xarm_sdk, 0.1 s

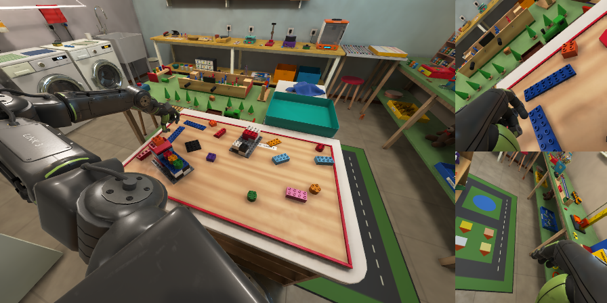R 355 -466 255, 0 0 -100, 100 0 0, 96, tips 15 -12 123, 21 106 124, 4 106 125, -13 107 122, -28 104 102. L 317 657 54, 0 0 -100, -90 -43 0, 33, tips 16 -14 109, 16 -79 110, 6 -44 74, -10 -40 66, -21 -39 60. Base. Head 44 45. Camera 77 57 486, 50 49 -71, 70 -71 0
right.set_servo_cartesian([355.0, -465.6, 254.9, 180.0, 0.0, 90.0])
right.set_gripper_position(850)
right.move_thumb(14.9, -12.0, 123.1)
right.move_index(21.1, 105.6, 124.2)
right.move_middle(4.0, 106.3, 125.3)
right.move_ring(-12.5, 106.7, 121.6)
right.move_little(-28.1, 104.4, 102.2)
left.set_servo_cartesian([317.0, 656.5, 53.8, 179.9, 0.2, -64.8])
left.set_gripper_position(290)
left.move_thumb(15.5, -13.8, 109.3)
left.move_index(15.6, -79.5, 109.8)
left.move_middle(5.9, -43.6, 74.3)
left.move_ring(-9.9, -40.3, 66.0)
left.move_little(-21.5, -38.9, 59.7)
base.move(0.0, 0.0, 0.0)
head.move(44.5, 45.1)

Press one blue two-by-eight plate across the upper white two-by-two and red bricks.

right.set_servo_cartesian([354.9, -465.5, 254.9, 180.1, 0.0, 90.0])
left.set_servo_cartesian([317.7, 656.8, 45.8, 179.9, 0.2, -64.8])
left.set_gripper_position(291)
left.move_thumb(15.4, -13.6, 109.3)
left.move_index(15.6, -79.7, 109.8)
left.move_middle(5.9, -43.6, 74.4)
left.move_ring(-9.9, -40.6, 66.2)
left.move_little(-21.3, -39.1, 60.0)
base.move(-0.1, 0.2, 0.0)
